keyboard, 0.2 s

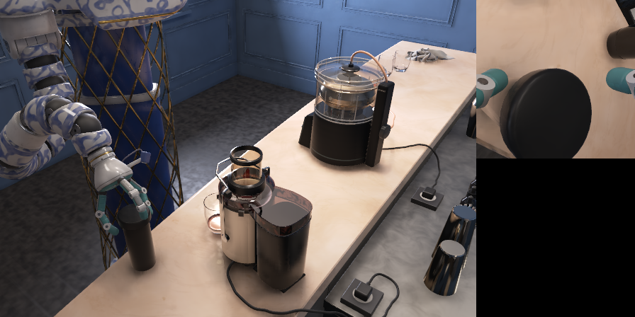R -257 648 752, 47 74 -48, -36 -33 -87, 92, tips 0 -53 146, 47 28 146, -47 27 146. Camera 802, -1 54 84, 100 2 0

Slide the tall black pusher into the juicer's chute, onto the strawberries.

> d1 f3 x5 thumb 0 -1 0 index -3 -2 0 middle 2 -2 0
